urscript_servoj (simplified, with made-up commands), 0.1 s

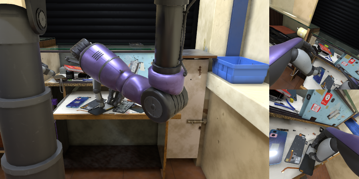R joints 9 5 -45 108 -28 -105 78, 569 -129 29, -1 1 -100, 74 -67 -1, 32, tips 26 51 218, 37 107 219, 7 111 220, -22 105 213, -48 108 191. L joints -33 -2 -11 137 -5 -36 65, 538 168 219, 57 -64 -51, -77 -64 -5, 86, tips 26 -26 218, 37 -138 219, 7 -138 219, -22 -139 213, -48 -143 191. Torso joints 545. Camera -452 -272 434, 95 -1 -31, -1 -100 0
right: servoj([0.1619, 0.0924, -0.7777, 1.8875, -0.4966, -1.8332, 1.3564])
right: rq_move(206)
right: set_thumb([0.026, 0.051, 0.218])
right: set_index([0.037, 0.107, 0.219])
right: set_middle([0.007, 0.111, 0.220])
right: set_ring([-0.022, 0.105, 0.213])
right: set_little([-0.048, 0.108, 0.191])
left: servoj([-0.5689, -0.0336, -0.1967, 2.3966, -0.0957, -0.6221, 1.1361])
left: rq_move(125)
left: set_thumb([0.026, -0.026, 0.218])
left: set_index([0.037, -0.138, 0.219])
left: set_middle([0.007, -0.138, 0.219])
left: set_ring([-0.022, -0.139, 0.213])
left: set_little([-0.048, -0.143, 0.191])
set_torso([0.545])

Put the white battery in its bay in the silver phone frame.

right: servoj([0.1631, 0.0939, -0.7768, 1.8994, -0.4953, -1.8405, 1.3465])
right: rq_move(228)
right: set_thumb([0.027, 0.067, 0.214])
right: set_index([0.037, 0.100, 0.217])
right: set_middle([0.007, 0.106, 0.218])
left: rq_move(124)
left: set_thumb([0.027, -0.026, 0.218])
left: set_little([-0.048, -0.142, 0.191])
